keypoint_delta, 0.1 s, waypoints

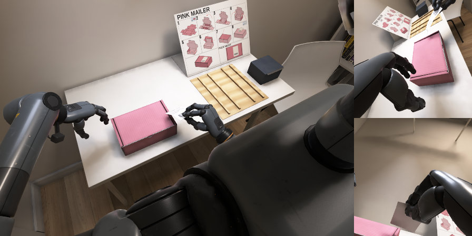R 32 556 422, -79 32 52, -9 -90 42, 0, tips 17 30 123, 23 44 123, 6 46 123, -13 42 58. L -285 566 370, 2 100 3, -61 4 -79, 60, tips 17 -8 124, 27 -85 125, 6 -85 125, -13 -40 67. Base. Camera 1501, 0 81 59, 100 0 0

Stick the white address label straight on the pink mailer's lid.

R470499501500502498500502498t500503499i500501500m500498500r500499501 L520500520497500496503500504t500500500i500500501m500499500r500500500 B500500500
